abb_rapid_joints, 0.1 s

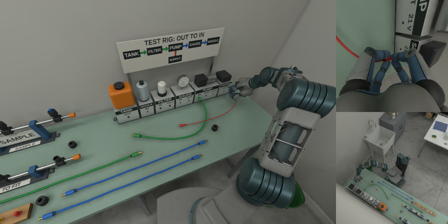R joints 62 -31 32 84 -32 34 22, 676 -292 81, 56 18 -81, 76 -50 42, 10, tips 0 -19 157, 11 0 154, 0 11 153, -20 0 157. Torso joints 504. Base. Head -4 47. Camera 20 157 636, 68 -4 -73, -7 -100 0
MoveAbsJ [62.0,-30.8,32.0,83.8,-32.3,33.8,21.6], vmax, fine, tool0;
g_MoveTo 10.5;
Set_thumb [0.0,-18.8,157.2];
Set_index [11.1,0.0,153.5];
Set_middle [0.0,10.7,153.5];
Set_ring [-19.5,0.0,157.3];
Set_torso [504.2];
Set_base [0.0,0.0,0.0];
Set_head [-3.8,47.1];

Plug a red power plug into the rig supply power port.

MoveAbsJ [60.7,-30.2,34.3,82.2,-31.5,32.6,21.6], vmax, fine, tool0;
g_MoveTo 0.0;
Set_thumb [0.0,-14.0,154.9];
Set_index [13.2,0.0,154.2];
Set_middle [0.0,12.8,154.1];
Set_ring [-12.6,0.0,153.8];
